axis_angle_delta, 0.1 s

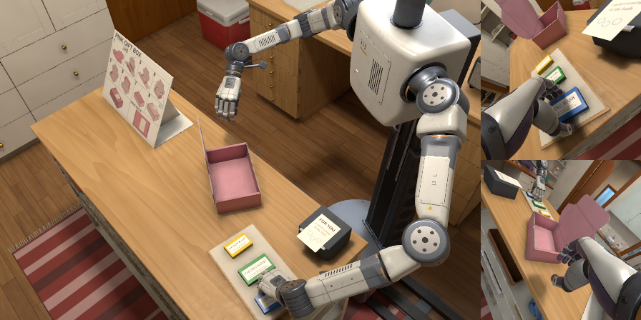R 468 -289 976, 14 21 -97, 54 80 26, 34, tips 15 23 124, 21 71 125, 4 72 125, -12 71 122, -27 74 109. L 543 345 864, 0 0 -100, -22 98 0, 71, tips 15 -4 124, 21 -90 125, 4 -90 125, -12 -90 122, -28 -92 108. Base. Camera 732 832 2092, -15 -62 -77, -95 32 -7

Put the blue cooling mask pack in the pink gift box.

right position: 0.0 0.0 0.0; gripper: 3.3; index: 0.0 0.0 0.0; middle: 0.0 0.0 0.0; ring: 0.0 0.0 0.0; little: 0.0 0.0 0.0
left position: 0.0 0.0 0.0; rotation: 0.52 -0.85 -0.07 0.1; gripper: 6.8; thumb: 0.0 -0.3 0.0; index: 0.0 0.2 0.0; middle: 0.0 0.3 0.0; ring: 0.0 0.3 0.0; little: 0.0 0.2 0.1
base: 0.0 0.0 0.0
